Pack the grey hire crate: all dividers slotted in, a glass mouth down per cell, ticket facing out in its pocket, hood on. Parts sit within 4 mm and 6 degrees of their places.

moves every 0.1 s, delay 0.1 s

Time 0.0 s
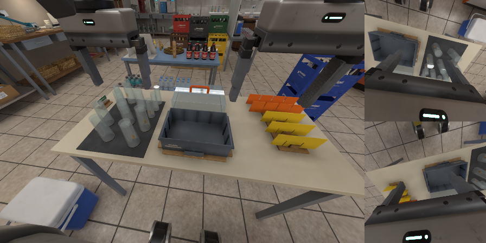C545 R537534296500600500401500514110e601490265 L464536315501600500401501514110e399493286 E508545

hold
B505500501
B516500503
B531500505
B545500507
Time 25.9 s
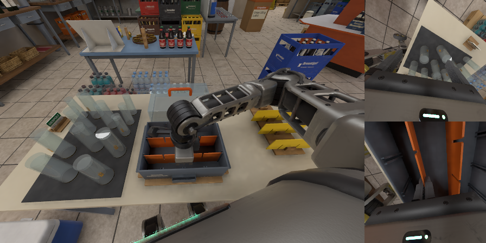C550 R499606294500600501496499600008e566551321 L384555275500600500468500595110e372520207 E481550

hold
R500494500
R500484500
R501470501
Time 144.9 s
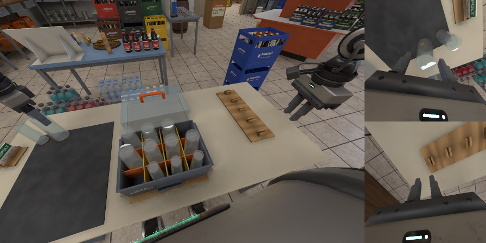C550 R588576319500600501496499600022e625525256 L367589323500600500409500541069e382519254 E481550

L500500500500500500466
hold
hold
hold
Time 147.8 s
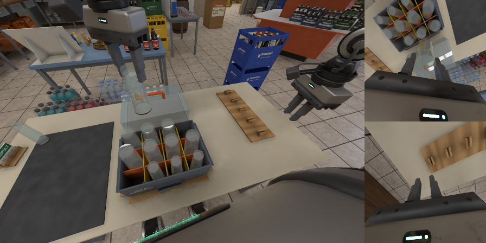C550 R588576319500600500496500600022e625525256 L470543321500600500409500541046e420485270 E481550

L552501498e540500511
L551504498e539503510
L543518499e533509510
L532532499e524513511
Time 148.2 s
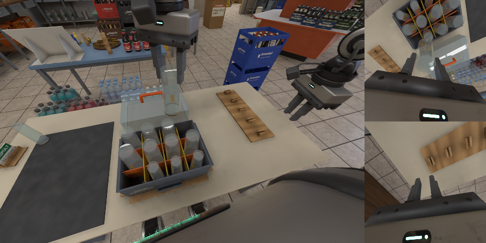C550 R588576319500600501496499600022e625525256 L494544320500600500409500541046e437486275 E481550

L516537500e511514510
L505534500e502512508
L500526500e499509505
L499516500
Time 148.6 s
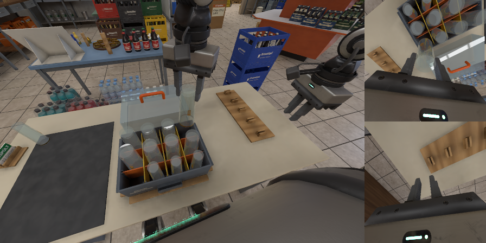C550 R588576319500600501496499600022e625525256 L503559320500600500409500541046e444492280 E481550

L499509500
L500504500
hold
hold
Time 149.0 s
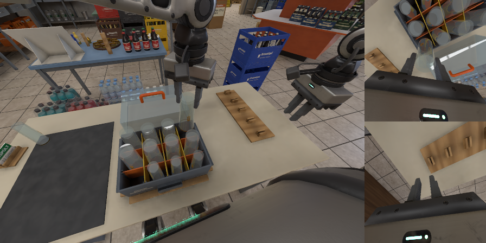C550 R588576319500600500496500600022e625525256 L503564320500600500409500541046e444493281 E481550

hold
L500507500
L499516500501500500500
L499522500
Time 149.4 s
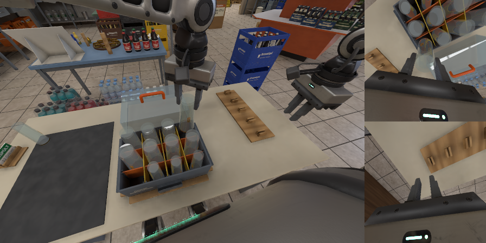C550 R588576319500600501496499600022e625525256 L503566320500600500409500542046e444494281 E481550

L500525500
L501530500e503513506
L500533500e504513506
L500530499e503512505
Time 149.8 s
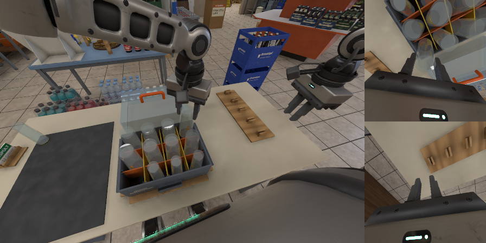C550 R588576319500600501496499600022e625525256 L503576320500600501409500541046e444499283 E481550

L500523499e502511504
L500515500e502508503
L500509500e501505502
L500504500e501502501
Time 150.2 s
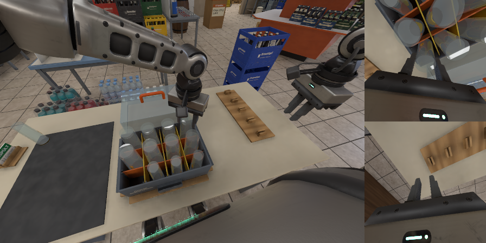C550 R588576319500600500496499600022e625525256 L503588320500600501409500541046e446504285 E481550

hold
hold
L500501500500500500510
hold
hold
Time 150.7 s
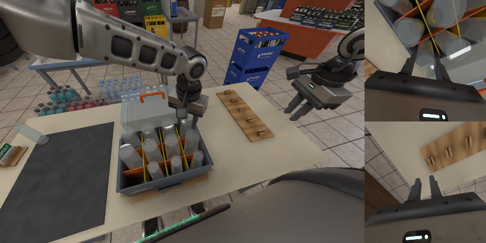C550 R588576319500600501496499600022e625525256 L503588320500600501409500541046e446504286 E481550

hold
L500495500
L500486500
L498472500
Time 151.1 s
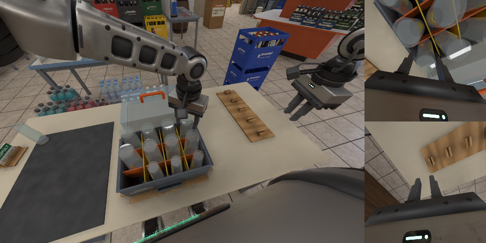C550 R588576319500600500496500600022e625525256 L503588320500600501409500541056e446504285 E481550

L497459500e493479491
L487457500e486477489
L472466500e474480488
L458479500e464486488
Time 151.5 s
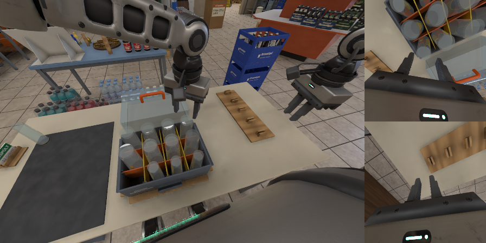C550 R588576319500600501496499600022e624525256 L500572320500600501409500541056e442496282 E481550

L451492499e460492488
L449499499e459497487
L448500499e460499486
L448500500e462500484
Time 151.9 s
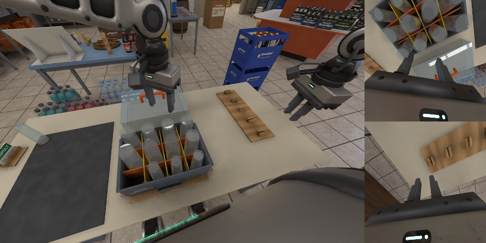C550 R588576319500600500496500600022e625525256 L480567319501600501409500541056e425492276 E481550

L448500499e464502482
L448500499e466503481
L449500500e468504481
L448500500e471505480
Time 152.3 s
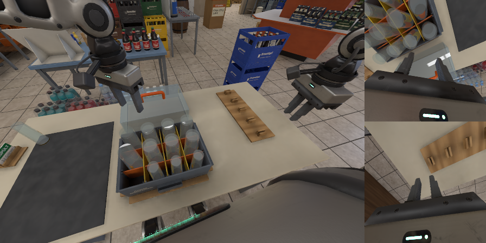C550 R588576319500600500496500600022e625525256 L457567319500600501409500541056e408492268 E481550

L448501499499500500500e472507479
L448501499e475508480
L448502500e477508481
L449502499e479509481
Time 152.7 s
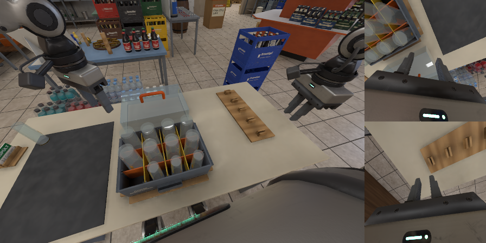C550 R588576319500600500496499600022e625525256 L434567319501600500409501542056e395495259 E481550

L449503499e482509482
L448503500e484510484
L449503500e484515486
L449504499e484518487
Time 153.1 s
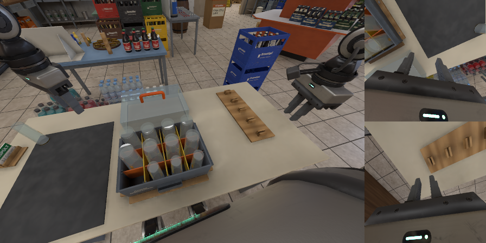C550 R588576319500600500496500600022e625525256 L411568318501600500409501542056e387500251 E481550

L448504499
L448503499
L449503500
L449503500
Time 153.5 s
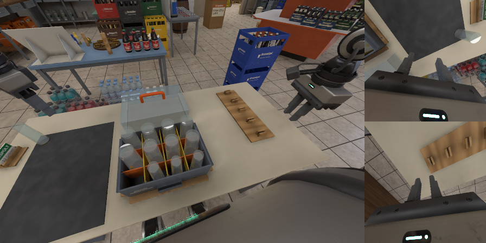C550 R588576319500600501496499600022e625525256 L388570318501600500409501542056e381507246 E481550

L448503500e499507503
L449505499e501507507
L451508500e503511511
L458514500
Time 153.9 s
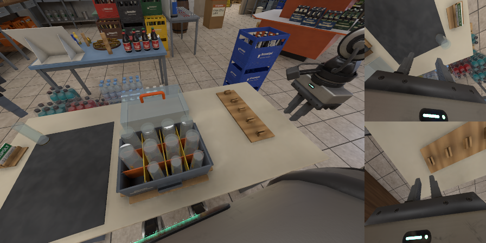C550 R588576319500600501496499600022e625525256 L365572317501600500409501542056e380511247 E481550

L471521500
L484523501
L493519501
L498511501
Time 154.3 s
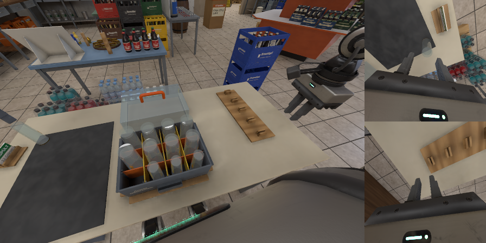C550 R588576319500600501496499600022e625525256 L351579317501600500409501542056e382517252 E481550

L500506500
hold
hold
hold
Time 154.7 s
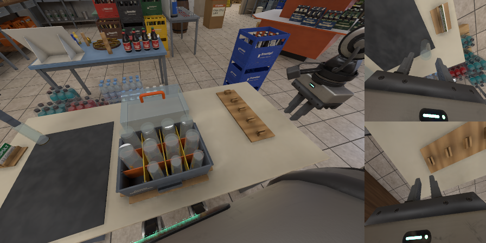C550 R588576319500600501496499600022e625525256 L350583317500600500409500542056e381519252 E481550

L500507500
L500515500
L500521499
L499521499
